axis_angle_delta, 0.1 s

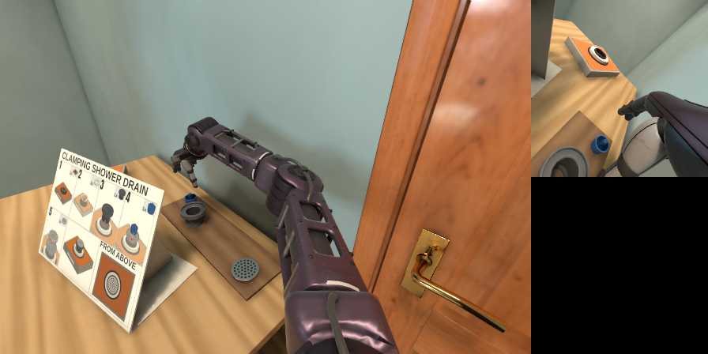R 591 -528 175, 14 -7 -99, 95 -28 16, 81, tips 13 -10 103, 20 87 105, 5 89 105, -8 34 56, -18 33 50. Base. Head -62 29. Camera 93 -84 524, 41 -77 -49, -88 -47 0

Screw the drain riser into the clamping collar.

position: -0.7 -0.1 -4.8; rotation: 0.45 0.81 -0.38 7.9; thumb: 0.0 0.0 0.0; index: 0.0 0.2 0.0; middle: 0.0 0.0 0.0; ring: 0.0 0.0 0.0; little: 0.0 0.0 0.0
base: 0.0 0.0 0.0
